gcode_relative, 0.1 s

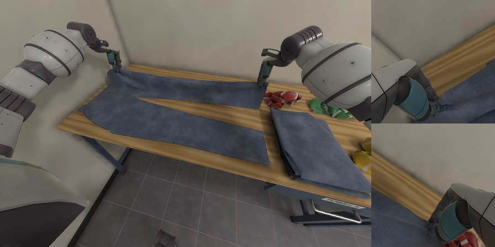R 952 -79 945, 1 0 -100, 98 18 1, 0, tips 21 46 153, 25 65 155, 6 60 154. L 772 784 923, 0 1 -100, -96 -27 0, 0, tips 21 -44 153, 28 -61 154, 7 -59 154. Base. Head 25 50. Camera 225 33 1318, 58 27 -77, 42 -91 0

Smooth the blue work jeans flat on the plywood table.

T1 G91 G1 X-8.6 Y-1.4 Z7.4
T2 G91 G1 X-7.3 Y-1.3 Z6.8 A0.1 B-0.2 C-0.4 S0.0
